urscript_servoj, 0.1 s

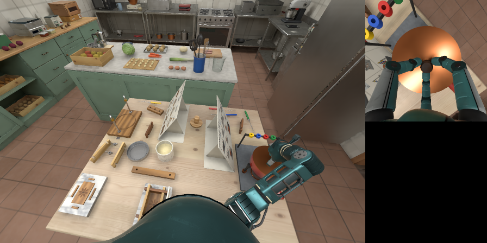R joints 53 32 90 39 -86 116, 475 -392 1019, 23 -23 -95, -94 -29 -16, 26, tips 0 -20 152, 19 11 152, -19 11 152. Torso joints 751. Base. Head 9 49. Camera 107 12 1643, 65 10 -75, 15 -99 0
servoj([0.9180, 0.5653, 1.5678, 0.6822, -1.5063, 2.0234])
rq_move(209)
set_thumb([0.000, -0.020, 0.152])
set_index([0.019, 0.011, 0.152])
set_middle([-0.019, 0.011, 0.152])
set_torso([0.751])
set_base([0.000, 0.000, 0.0000])
set_head([0.1505, 0.8501])

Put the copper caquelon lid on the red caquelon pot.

servoj([0.9182, 0.5650, 1.5671, 0.6824, -1.5052, 2.0223])
rq_move(189)
set_thumb([0.000, -0.027, 0.152])
set_index([0.025, 0.014, 0.152])
set_middle([-0.025, 0.015, 0.152])
set_base([0.000, 0.000, -0.0002])
